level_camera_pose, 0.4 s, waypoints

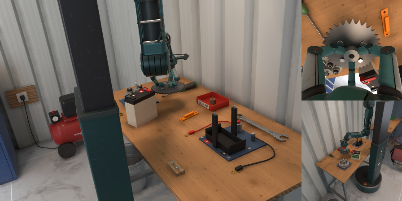R 26 469 1175, 0 100 0, -36 0 -93, 32, tips 0 -24 136, 21 12 136, -21 12 136. Base. Camera 573, -4 41 91, 99 11 0
R507617544500600500464500407032t500500500i500500500m500500500 B500500500

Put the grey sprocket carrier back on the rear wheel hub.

R491601554500600500478500403017t500518488i475486479m525486479
